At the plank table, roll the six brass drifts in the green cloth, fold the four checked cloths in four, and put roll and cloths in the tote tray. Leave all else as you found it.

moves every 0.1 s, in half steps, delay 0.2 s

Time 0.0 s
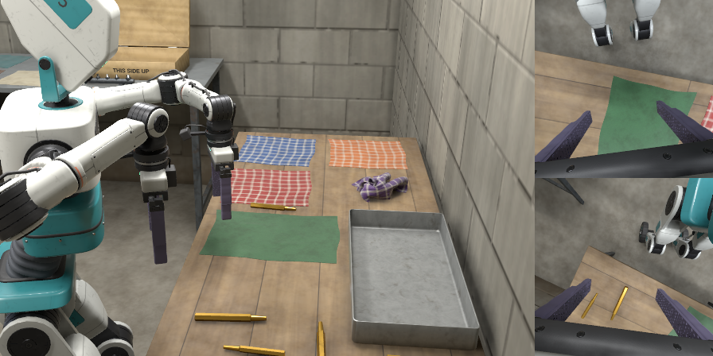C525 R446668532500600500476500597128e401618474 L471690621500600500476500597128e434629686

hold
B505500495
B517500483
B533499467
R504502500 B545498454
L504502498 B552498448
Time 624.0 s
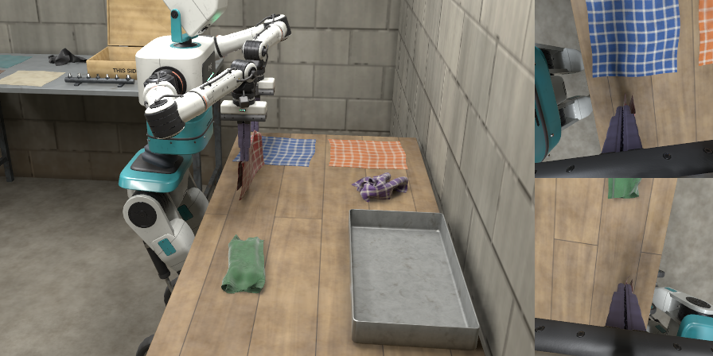C525 R484685687500600500400500509001e436633631 L489685751500600500600500491001e508614824

hold
hold
hold
hold
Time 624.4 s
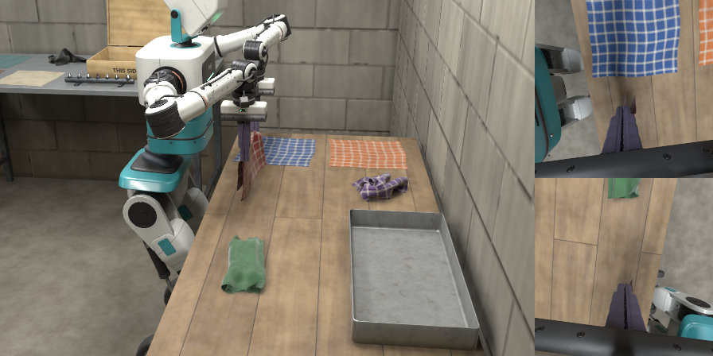C525 R484685687500600500400500509001e436633631 L490685751500600500600500491001e508614824

hold
hold
hold
hold
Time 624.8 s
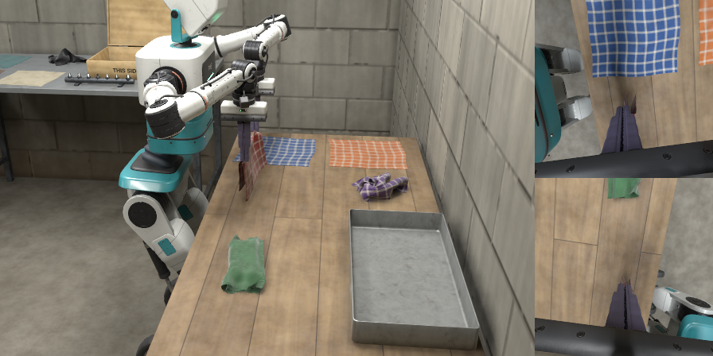C525 R484685687500600500400500509001e436633631 L490685751500600500600500491001e508614824

hold
hold
hold
hold
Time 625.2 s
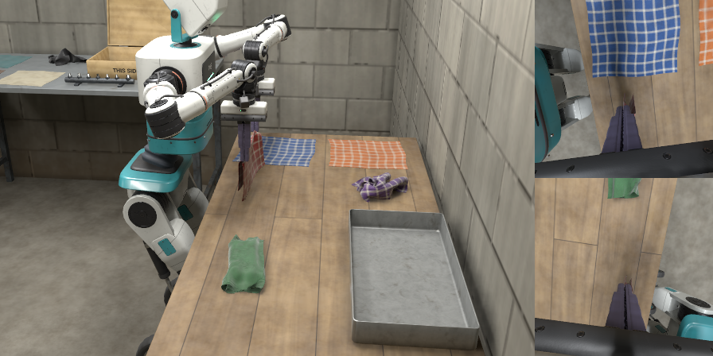C525 R484685687500600500400500509001e436633631 L489685751500600500600500491001e508614824

hold
hold
hold
hold
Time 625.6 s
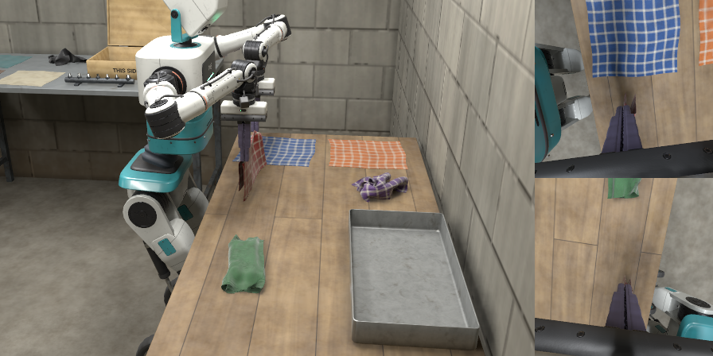C525 R484685687500600500400500509001e436633631 L490685751500600500600500491001e508614824

hold
hold
hold
R504508500500500504500 L504510500501500506500
